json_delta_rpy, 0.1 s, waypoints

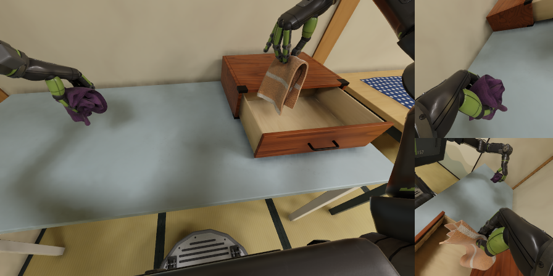R 510 -291 296, -1 0 -100, 0 100 0, 4, tips 15 27 124, 21 46 124, 4 47 126, -12 47 122, -27 88 110. L 512 302 201, 0 0 -100, -86 51 0, 37, tips 20 -20 125, 21 -72 125, 4 -72 125, -13 -72 122, -27 -74 109. Base. Head -8 49. Camera 100 -11 465, 65 -9 -76, -14 -99 0

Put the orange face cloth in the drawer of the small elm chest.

{"right": {"position": {"x": -0.2, "y": 0.9, "z": 0.3}, "grip": 0.00, "thumb": {"thumb_x": 5.1, "thumb_y": 39.3, "thumb_z": -18.4}, "index": {"index_x": -3.0, "index_y": -20.2, "index_z": -11.6}, "middle": {"middle_x": 0.8, "middle_y": -11.8, "middle_z": -6.8}, "ring": {"ring_x": -0.1, "ring_y": 0.8, "ring_z": 0.5}, "little": {"little_x": 0.4, "little_y": 0.1, "little_z": 0.0}}, "left": {"position": {"x": -0.4, "y": -0.4, "z": 0.4}, "rotation": {"roll": 0.0, "pitch": -0.1, "yaw": 0.5}, "grip": 0.37, "thumb": {"thumb_x": -0.5, "thumb_y": -1.1, "thumb_z": -0.4}, "index": {"index_x": 0.1, "index_y": -0.1, "index_z": 0.2}, "middle": {"middle_x": 0.1, "middle_y": 0.6, "middle_z": -0.5}, "ring": {"ring_x": -0.3, "ring_y": -0.1, "ring_z": 0.6}, "little": {"little_x": 0.1, "little_y": 0.1, "little_z": 0.0}}, "base": {"forward": -1.3, "left": -17.4, "turn_left": 0.0}, "head": {"pan": 0.6, "tilt": -0.3}}
